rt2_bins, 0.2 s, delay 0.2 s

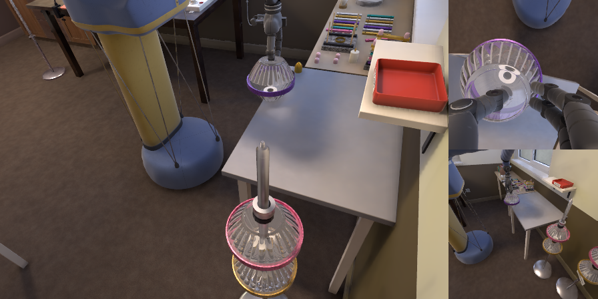R 638 48 896, 3 -1 -100, -25 97 -2, 31, tips 0 -32 176, 15 22 178, -15 21 178. Base. Camera 1082 -972 1500, -42 56 -71, 85 51 -10

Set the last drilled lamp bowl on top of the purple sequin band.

0 129 127 126 134 129 128 227 128 128 128 128 128 128 128 128 128 128 128 128
